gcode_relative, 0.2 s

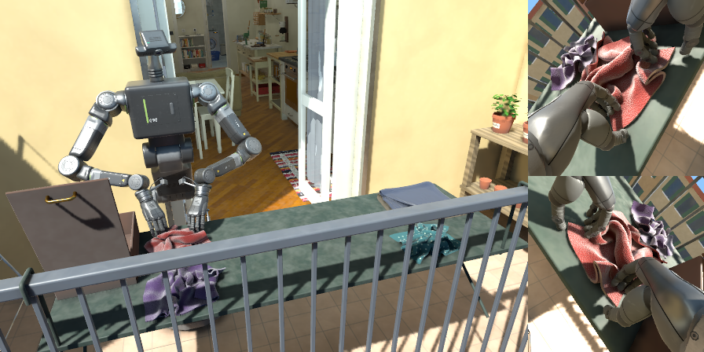R 401 -72 770, 1 0 -100, 90 43 1, 36, tips 15 21 124, 21 72 126, 4 72 125, -12 73 121, -28 74 109. L 419 77 767, 0 0 -100, -87 50 0, 35, tips 14 -22 124, 21 -72 126, 4 -72 125, -12 -73 121, -27 -74 110. Base. Camera 1814 49 1623, -88 21 -42, 25 97 -4

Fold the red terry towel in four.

T1 G91 G1 X0.0 Y0.0 Z0.0 A0.0 B0.0 C0.0 S36.0
T2 G91 G1 X-0.8 Y0.3 Z-1.2 A-0.1 B-0.2 C0.5 S35.5
T2 M100 (index) 0.9 0.6 -0.2
